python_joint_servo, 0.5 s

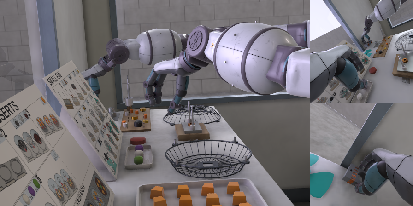R joints 123 37 -87 56 67 -47 30, 1081 -352 67, 15 -1 -99, 99 -4 15, 50, tips 21 23 153, 34 94 155, 9 94 154. L joints 116 59 -76 120 66 -43 26, 745 97 146, 25 -24 -94, -69 64 -34, 40, tips 22 -28 153, 30 -88 154, 6 -88 154. Torso joints 278. Base. Camera 707 1263 386, 5 -98 -20, -100 -4 -5
right.servo_j([2.141, 0.651, -1.527, 0.976, 1.162, -0.816, 0.517])
right.gripper.move(0.050)
right.move_thumb(0.021, 0.023, 0.153)
right.move_index(0.034, 0.094, 0.155)
right.move_middle(0.009, 0.094, 0.154)
left.servo_j([2.020, 1.024, -1.327, 2.090, 1.159, -0.750, 0.446])
left.gripper.move(0.040)
left.move_thumb(0.022, -0.028, 0.153)
left.move_index(0.030, -0.088, 0.154)
left.move_middle(0.006, -0.088, 0.154)
torso.move(0.278)
base.move(0.000, 0.000, 0.000)

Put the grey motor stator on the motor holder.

right.servo_j([2.148, 0.657, -1.526, 0.991, 1.157, -0.824, 0.525])
right.gripper.move(0.036)
right.move_thumb(0.024, 0.053, 0.146)
right.move_index(0.033, 0.078, 0.152)
right.move_middle(0.009, 0.081, 0.150)
left.servo_j([2.020, 1.027, -1.326, 2.094, 1.158, -0.750, 0.447])
